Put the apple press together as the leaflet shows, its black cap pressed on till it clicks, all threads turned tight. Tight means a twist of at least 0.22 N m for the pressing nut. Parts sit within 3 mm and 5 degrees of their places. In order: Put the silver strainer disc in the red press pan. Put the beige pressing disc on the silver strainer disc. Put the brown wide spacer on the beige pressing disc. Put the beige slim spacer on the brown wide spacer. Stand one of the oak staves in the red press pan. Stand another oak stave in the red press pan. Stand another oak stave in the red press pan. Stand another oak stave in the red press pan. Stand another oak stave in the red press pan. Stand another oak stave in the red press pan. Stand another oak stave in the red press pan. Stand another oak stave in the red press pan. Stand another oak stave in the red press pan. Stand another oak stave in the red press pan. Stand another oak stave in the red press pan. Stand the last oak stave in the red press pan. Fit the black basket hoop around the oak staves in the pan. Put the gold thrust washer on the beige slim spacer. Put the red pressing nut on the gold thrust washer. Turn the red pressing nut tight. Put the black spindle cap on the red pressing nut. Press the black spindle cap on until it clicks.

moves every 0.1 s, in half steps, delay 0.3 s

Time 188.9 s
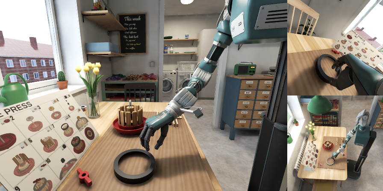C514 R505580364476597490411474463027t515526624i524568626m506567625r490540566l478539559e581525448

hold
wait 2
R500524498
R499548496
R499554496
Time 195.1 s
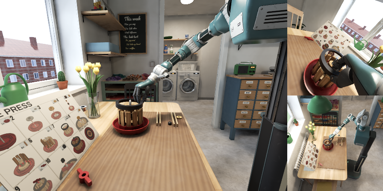C514 R493559441482597481411476462008t515534624i524557626m506557625r490543556l478542551e582475497

R499516496
R501516496
R502512498
hold
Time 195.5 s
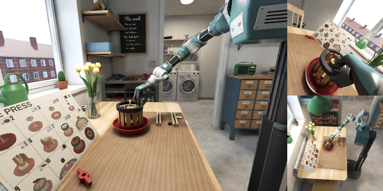C514 R493562441483597481410477462008t515534624i524557626m506557625r490543556l478542551e581477496

hold
hold
hold
R503500496
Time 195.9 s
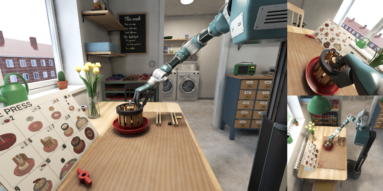C514 R493564441483597481411476462008t515534624i524557626m506557625r490543556l478542551e581478496

Rt501513496m499494496
hold
Rt501509497i499494498m499495497
Rt501503499i500498499m500498499
R500500498t501499500i500501500m501500500
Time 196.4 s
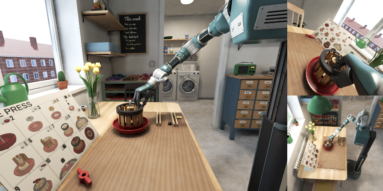C514 R493564441483597481411477462008t515534624i524558626m506558625r490543556l478542551e581478496

Rt501499500i500501500m501501500
Rt500498500i500502500m500502500
Rt500498500i500502500m500502500
Rt500495500i500507500m500506500r500499501l500499501
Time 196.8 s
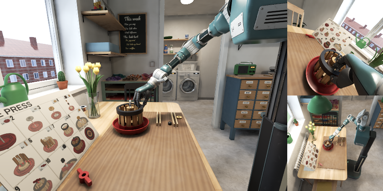C514 R493564441483597481411476462012t515532624i524559626m507559625r490543556l478542551e581478496

Rt500494500m500506500r500500503l500500503
Rt500496500i499504500r500499504l500499504
Rt499500500m500502500r500497505l501497504
R501496496t500502500r500498506l501498505
